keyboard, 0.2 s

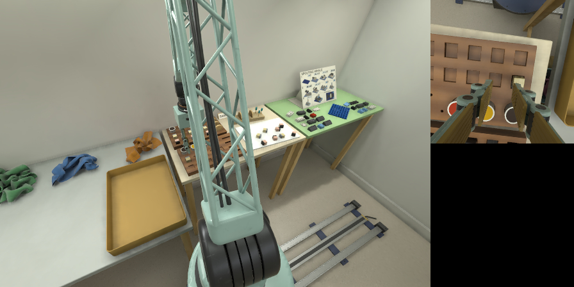R -119 629 668, -1 100 0, -91 -1 -42, 37. Base. Camera 738, 0 67 74, 100 0 0

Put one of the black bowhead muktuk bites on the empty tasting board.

> d47 r1 w25 e2
